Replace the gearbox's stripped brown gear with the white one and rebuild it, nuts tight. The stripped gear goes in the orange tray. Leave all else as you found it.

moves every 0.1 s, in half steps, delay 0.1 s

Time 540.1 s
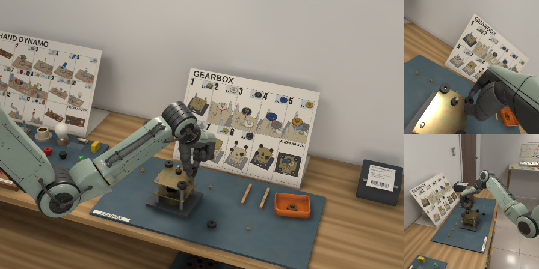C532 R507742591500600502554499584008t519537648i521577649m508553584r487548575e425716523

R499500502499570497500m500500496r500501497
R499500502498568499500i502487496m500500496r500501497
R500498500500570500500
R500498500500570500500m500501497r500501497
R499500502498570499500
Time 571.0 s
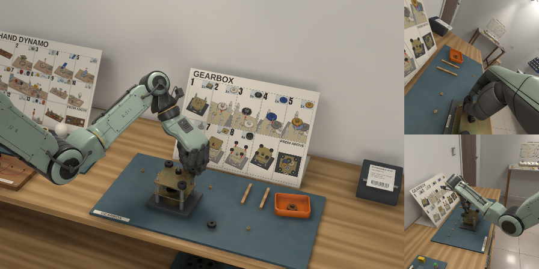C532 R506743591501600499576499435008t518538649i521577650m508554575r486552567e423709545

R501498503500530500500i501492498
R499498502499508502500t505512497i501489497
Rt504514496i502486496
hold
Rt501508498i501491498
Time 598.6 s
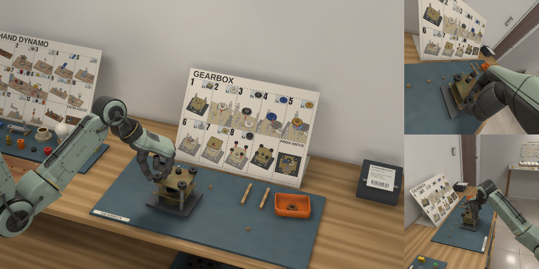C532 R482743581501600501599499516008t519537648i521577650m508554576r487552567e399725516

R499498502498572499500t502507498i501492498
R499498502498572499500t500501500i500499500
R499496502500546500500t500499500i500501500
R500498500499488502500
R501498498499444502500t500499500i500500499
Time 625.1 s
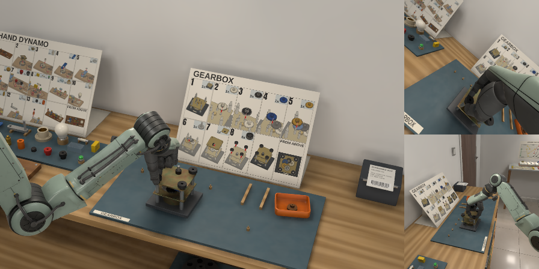C532 R482743581499600501528499596008t518538648i521577650m508553583r487549574e409723514

R498498499499574497500m500500496r500501497
R498498499501572498500
R498498499500570500500m500500497r500501497
R498498499498570499500
R498498499498570499500m500501498r500501498
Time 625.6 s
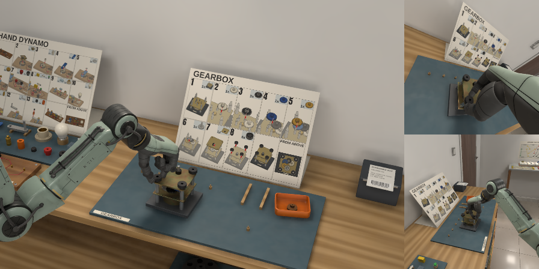C532 R482743580501600501582499557008t519537648i521577650m508553578r487550570e399726512

R497498501499572497500
R499498502498572499500
R499498502500572500500
R499498502500572500500t501509497i501490497
R499498502498572499500t500503499i500497499
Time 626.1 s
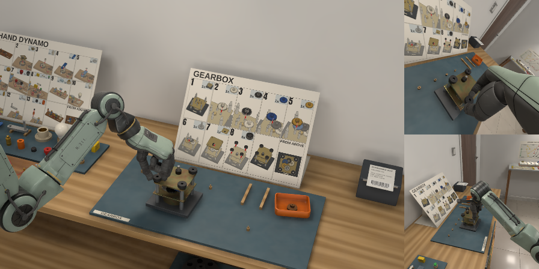C532 R482743581502600500600498491009t519537648i521576650m508554576r487551568e400724520

R500498500497564501500t501500500i500501500
R500498500499538502500t501500500
Rt501500500i500501500
Rt501499500i500501500
Rt501498500i500503500
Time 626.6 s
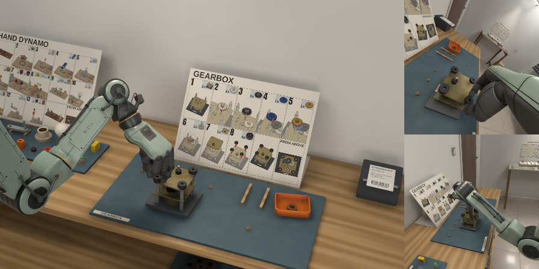C532 R481743581501600499586498449012t519535648i521578650m508554576r487551568e405721530

R501500503500492500500t500498500
R501500503500466500500i500501500
R498500499500438500500t500499500m500499506r500498505
R498500496500428500500t500499500m500498509r500497507
R498500496501428498500m500498509r500498508
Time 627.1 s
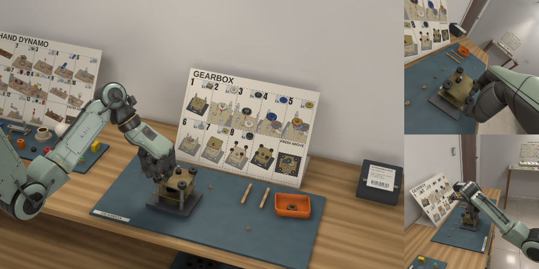C532 R482743581501600499596499472015t520533648i521581650m508553577r487550569e402723525

R501500498501428498500t500499500m500501505r500500506
R501500498500426500500m500501504r500500504
R501500498502428501500m500500503
R501500498503430499500m500500502r500500501
R501500498502430501500m500500502r500500501
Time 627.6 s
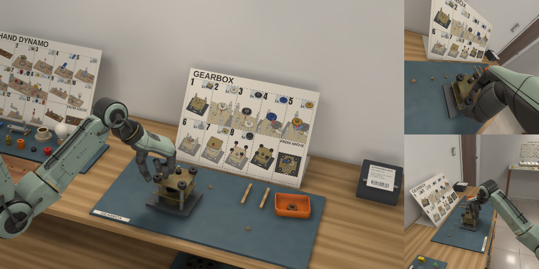C532 R482743581501600500592499539015t519532648i521581650m508552588r487548579e398725514

R500500500502432501500
R500500500502430501500
R501500498500428500500
R503500499500428500500
R502500501502428501500i500498500
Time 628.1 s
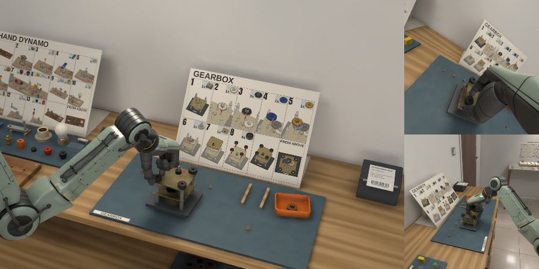C532 R482743580501600501547499588015t519532648i521581650m508552590r487548580e404724513

R500500500501428503500t500503501i500495500
R500500500499428502500i500495500
R503498499499426502500t500504500i500499500
R503498499501434503500t500502499i500496499
R500498500501482503500t500506498i501491498m500500498r500500498
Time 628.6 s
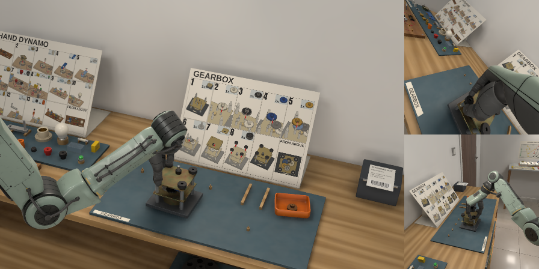C532 R482743581500600501479499598011t520535649i520578651m508552590r487548580e421719518

R498500499499536502500t501511497i502486496m500499496r500500496
R497500498498562499500t501513496i502484495
R497498498501566498500t502514496m500500496r500500496
R497498498501566498500t504513497m500500496r500500497
R498498499500566500500m500500496r500500497
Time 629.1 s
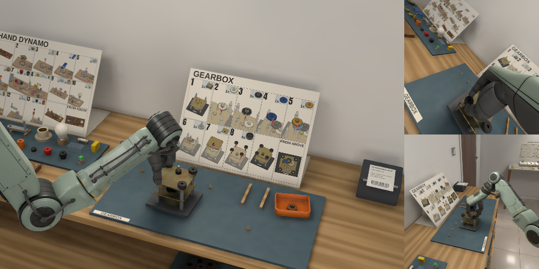C532 R482743581500600502504498600007t517537648i521576650m508552585r487548575e415721516

R499498497500568500500t506513497i502485496m500500496r500501497
R498498499501568498500
R498500499499568497500m500500496r500501497
R498500499498566499500
R498500499500566500500t507514497m500501497r500501497
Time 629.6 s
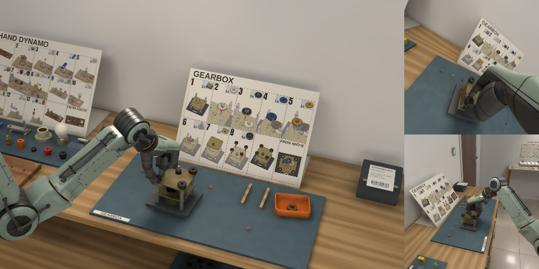C532 R482743581501600501562499578007t516537648i521576650m509552579r487549571e402725512

R499500497501568498500
R497500498499568497500t509513497i502486496m500502499r500502499
R495500501498568499500t509512497i502488496m500501499
R495500504500568500500t509509498i502489497
R497500505500564500500t508508498i501490497
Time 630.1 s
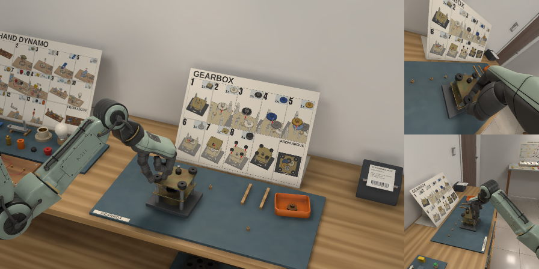C532 R482743580501600501596498526007t517538648i521576650m509554576r487552568e398725514

R497498505498542499500t509510497i501488497
R498498503498516499500t507513496i501487496
Rt507514496i502486496
Ri502485496
R499498502500504500500
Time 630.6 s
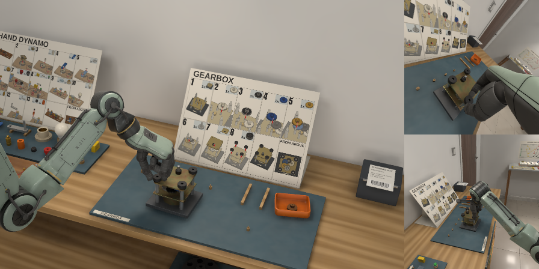C532 R482743580502600500600498496008t519537648i521576650m509554576r487552568e399724519

R498498503500524500500
R498500503500550500500
R500500504500562500500
R500498504500562500500
R500498504500540500500
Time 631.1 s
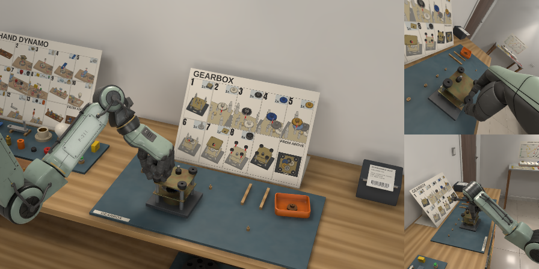C532 R482743580502600500594498466008t519537648i521576650m509554576r487552568e403722525

R500498504500516500500
Rt509513497i502487496
hold
Rt507510498i501490497
Rt502504499i500496499
Rt499500500i499500500
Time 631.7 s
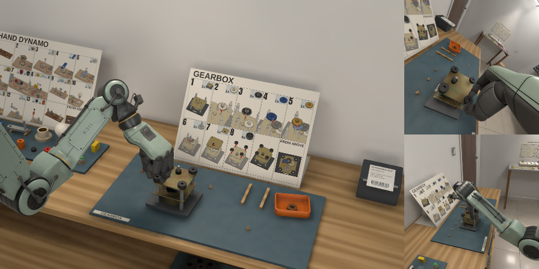C532 R481743580501600499586498449008t518537648i521576650m509554576r487552568e405721529

Rt500499500i500501500
hold
Rt501499500
Rt501497500i500502500
Rt500496500i499503500
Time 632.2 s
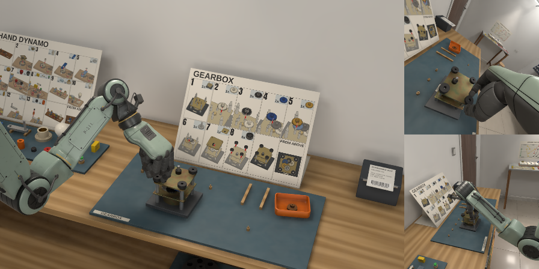C532 R481743581501600499586498449012t518535648i520579650m509554576r487552568e405721530

Ri499503500
Rt501498500m500499505r500498504
Rm500498508r500499506
Rm500498509r500499506
Rm499500505r500499506
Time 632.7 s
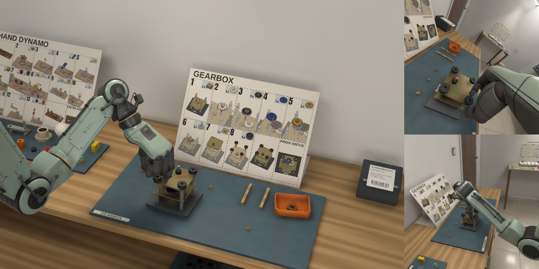C532 R481743581502600499586498449016t519531648i520582651m509552582r487550573e405721530

Ri500499499m499502504r500498505
R500498500m500500503r500499504
R500490500m500500503
R501482498t501497500i500502500m500500503
R506474494500494500500t501494500i500505500r500500501
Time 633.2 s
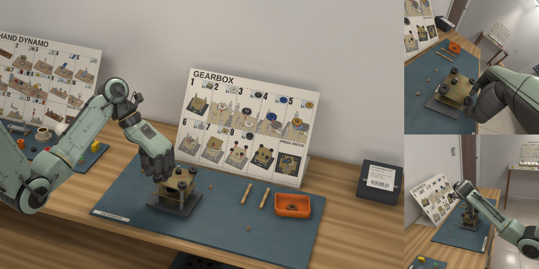C532 R481741581502600499586498449016t519531648i520582650m508552588r487549579e405721530

R513468487499486502500t500491500i499508500
R523464474499472502500t500493500i499507500
R533460464500460500500
R540454456500454500500t500498500
R541452455500450500500
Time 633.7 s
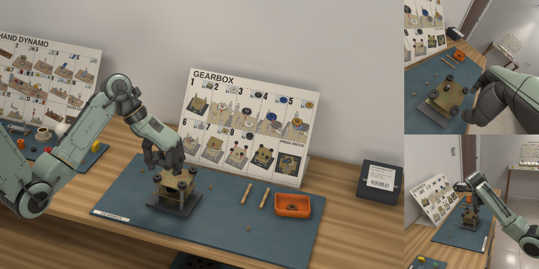C532 R488732574501600499596499472030t519522648i519591650m508552590r487549580e407721527

R535460460502456501500
R529468466500464500500
R520478477500476500500
R510488487500486500500
R506494494500494500500
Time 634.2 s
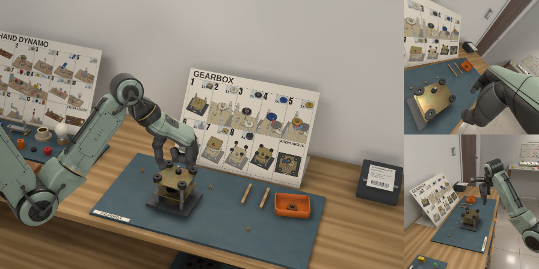C532 R495723566500600500600500505031t519521648i519591650m508552590r487549580e412721521

hold
R500500500500500500500
hold
hold
hold
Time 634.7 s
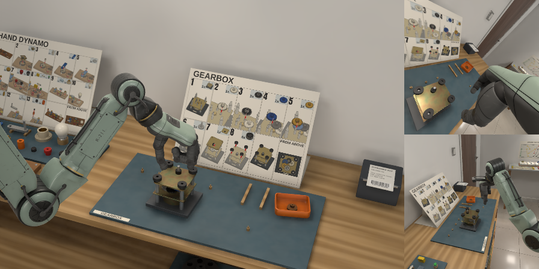C532 R496722565500600500600500508031t519521648i519591650m508552590r487549580e413721521

hold
hold
hold
hold
hold
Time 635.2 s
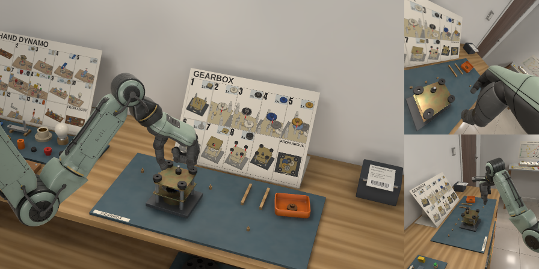C532 R496722565500600500600500508031t519521648i519591650m508552590r487549580e413721521

done
